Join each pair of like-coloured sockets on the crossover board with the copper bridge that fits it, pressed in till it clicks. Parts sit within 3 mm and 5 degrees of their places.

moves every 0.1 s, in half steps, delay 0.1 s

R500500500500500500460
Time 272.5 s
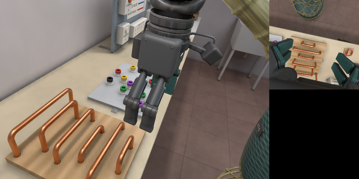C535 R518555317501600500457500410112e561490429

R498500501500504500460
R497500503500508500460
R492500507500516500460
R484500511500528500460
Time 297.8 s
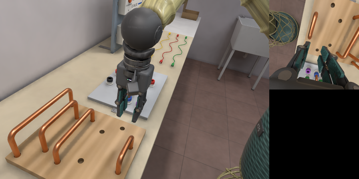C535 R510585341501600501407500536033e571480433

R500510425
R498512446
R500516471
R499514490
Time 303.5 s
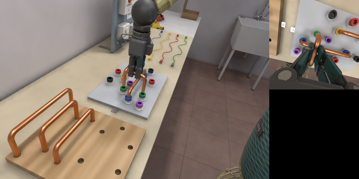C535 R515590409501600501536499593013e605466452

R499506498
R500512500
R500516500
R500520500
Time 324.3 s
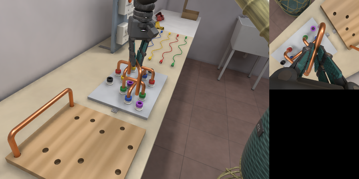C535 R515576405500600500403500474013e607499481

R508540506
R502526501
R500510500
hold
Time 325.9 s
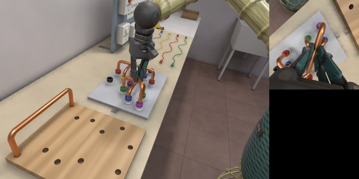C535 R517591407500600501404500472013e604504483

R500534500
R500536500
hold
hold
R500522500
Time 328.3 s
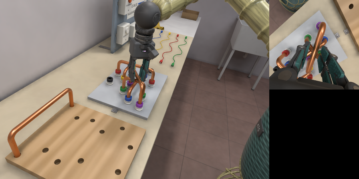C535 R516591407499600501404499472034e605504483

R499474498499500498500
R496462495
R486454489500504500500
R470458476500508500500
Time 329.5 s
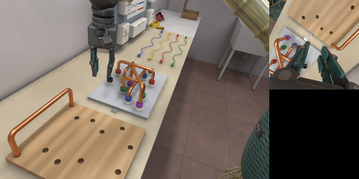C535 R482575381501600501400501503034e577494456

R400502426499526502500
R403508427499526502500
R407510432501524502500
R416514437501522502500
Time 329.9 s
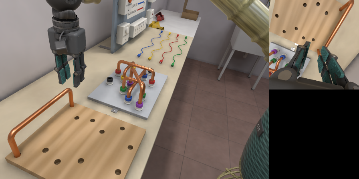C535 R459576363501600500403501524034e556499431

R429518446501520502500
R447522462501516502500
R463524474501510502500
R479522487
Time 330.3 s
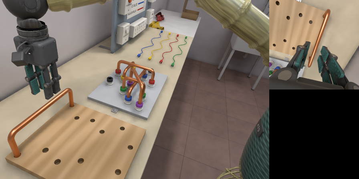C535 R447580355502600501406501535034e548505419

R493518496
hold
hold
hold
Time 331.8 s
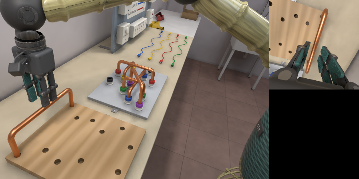C535 R446588354501600500407501536034e546509418

R499542498
R500534500e496510499
R500520500501500502500
R500510500
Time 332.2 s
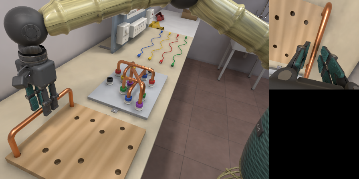C535 R446595354501600500407501537034e545512418

R500506500
hold
hold
R502498499500500500466
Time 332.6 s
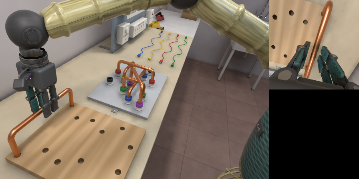C535 R446596354500600500407500537034e545512418

hold
hold
hold
hold
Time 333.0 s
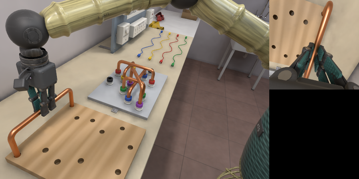C535 R446596354500600500407500536014e545512418

hold
R500490500
R500476500
R502454499
R505436503
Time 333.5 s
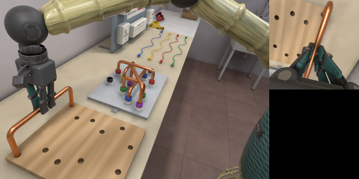C535 R446593354500600500407500536014e545511418

R513426515500504500500
R524424530500506500500
R539428553499510498500
R553436572499514498500
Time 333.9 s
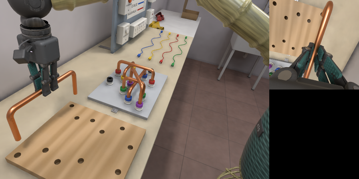C535 R449577358500600500408500539013e550503421

R563448584499518498500e566450574
R569456590500518500500e574452578
R572466593499518498500e577462581
R572476595499520498500e576470579
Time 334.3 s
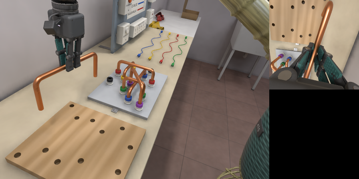C535 R463567377499600500414499551013e563493437

R571484598499520498500e580474578
R571488598499520498500
R573494597499520498500
R573500597499520498500
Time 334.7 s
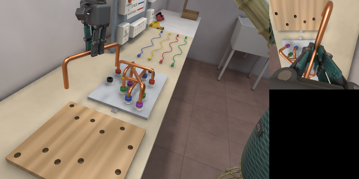C535 R480563400500600499424500564013e585487458

R573506597501518498500
R571508598501520498500
R571516596500520500500
R571522596500518500500
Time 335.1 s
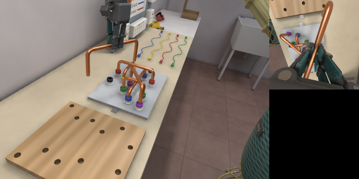C535 R495565421500600499434500575013e604487472

R569530592499518498500
R565536585501518498500
R555544571501514498500
R541550554499510498500
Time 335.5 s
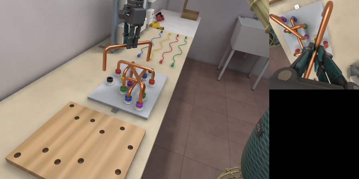C535 R508572438500600499443501582013e617490481

R525550536500508500500
R514546519
R506534507502502499500
R500520500
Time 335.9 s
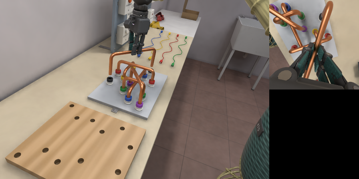C535 R513582445500600499446501584013e623495487

hold
R499500498
hold
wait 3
R499498498
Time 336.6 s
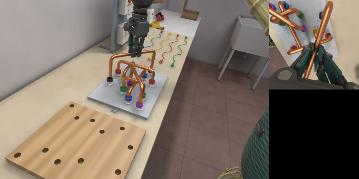C535 R513584445500600499447501585013e622496487

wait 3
R501502496
R501506496
R501510496
R499514498
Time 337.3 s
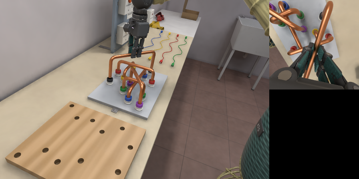C535 R513585444500600499447501585013e622496487

R500520500
R500524500
R499528498
R499526498
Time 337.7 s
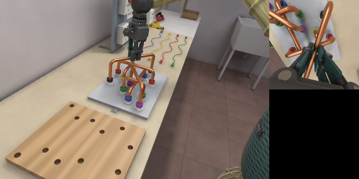C535 R513590444500600499447501585014e620498487

R499524498
R499528498
R499536498
R499540498
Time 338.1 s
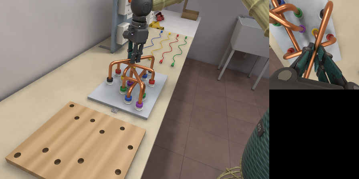C535 R513592444500600500447500585013e620499487

R499542498
hold
hold
hold
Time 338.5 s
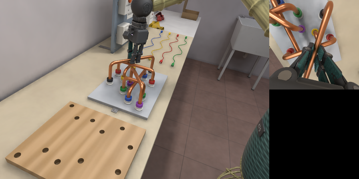C535 R513592444499600500447500585014e620499488

R501524498
R501510498
R501502498
R501496498
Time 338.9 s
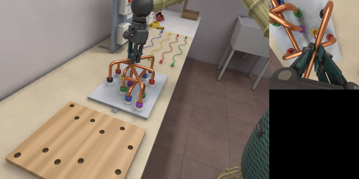C535 R513592444499600500447500585013e620499488

hold
R499494498
hold
hold
R499498498500500500500
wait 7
R499500498500500500520
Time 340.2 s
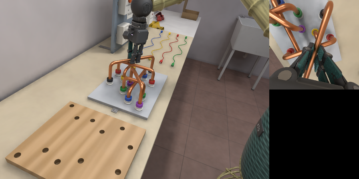C535 R513592444499600500447500585013e620499488

hold
hold
hold
R500496500
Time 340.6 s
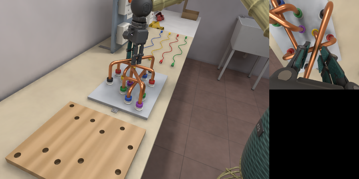C535 R513592444499600499447500585034e620499488

R502486499
R501470498499500498500
R501448498
R503432495500500500540
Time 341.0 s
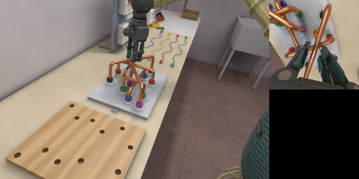C535 R513586444500600499447501585034e622496487

R512422486500500500540
R528420475500500500540
R547422457502500499540
R562428444499500498536
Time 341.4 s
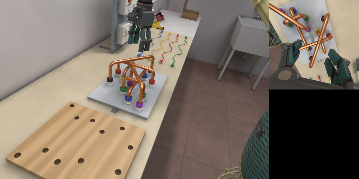C535 R519569439500600500447500585087e629489485

R566442441499500498500
R559456445
R549470456
R539478463
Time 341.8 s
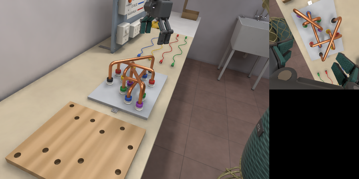C535 R530559429500600500447500585112e636485484

R526486475
R514492485
hold
R501500498
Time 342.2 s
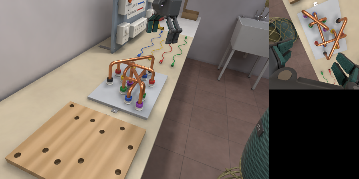C535 R535557424500600500447500585112e640483483

hold
hold
hold
hold
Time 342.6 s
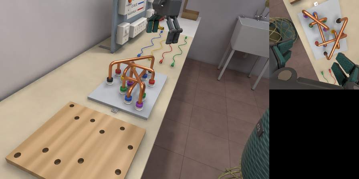C535 R536557424500600499447501585112e640483483

hold
hold
hold
hold
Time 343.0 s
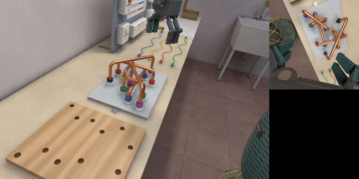C535 R536557424500600499447501585112e640483483

done
